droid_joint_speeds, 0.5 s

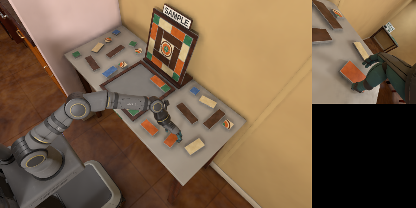R joints 1 59 -34 61 -6 48 69, 586 -276 43, 0 0 -100, 14 -99 0, 59, tips 12 3 104, 18 75 105, 4 75 105. Torso joints 504. Base. Camera 232 -534 960, 38 41 -83, 74 -67 1

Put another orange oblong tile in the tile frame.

[0.00, 0.00, 0.00, 0.01, 0.00, -0.01, 0.00, 0.27, 0.000, 0.000, 0.000, 0.000, 0.000, 0.000, 0.000, 0.000, 0.000, 0.000, 0.000, 0.000, 0.000]
